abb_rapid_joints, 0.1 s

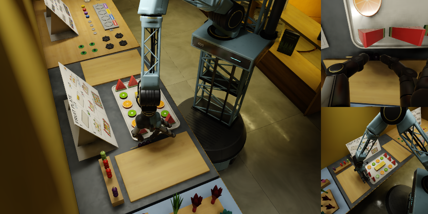R joints 19 49 24 111 -49 27 -103, 687 -8 47, 7 -4 -100, -82 57 -8, 26, tips 0 -26 176, 30 125 157, 0 24 178, -30 124 157. Torso joints 576. Base. Camera 1249 510 1129, -52 -40 -75, -61 79 0
MoveAbsJ [18.6,49.1,23.8,111.0,-49.4,26.8,-102.9], vmax, fine, tool0;
g_MoveTo 26.3;
Set_thumb [0.0,-25.8,175.8];
Set_index [30.3,124.7,157.0];
Set_middle [0.0,23.8,178.1];
Set_ring [-30.3,124.4,157.3];
Set_torso [576.1];
Set_base [0.0,0.0,0.0];

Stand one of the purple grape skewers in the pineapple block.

MoveAbsJ [18.0,49.9,23.3,110.6,-49.8,26.5,-102.6], vmax, fine, tool0;
g_MoveTo 27.6;
Set_thumb [0.0,-26.8,175.8];
Set_index [30.3,124.7,157.3];
Set_middle [0.0,24.3,178.0];
Set_ring [-30.3,124.8,157.3];
Set_base [-0.1,0.0,0.0];
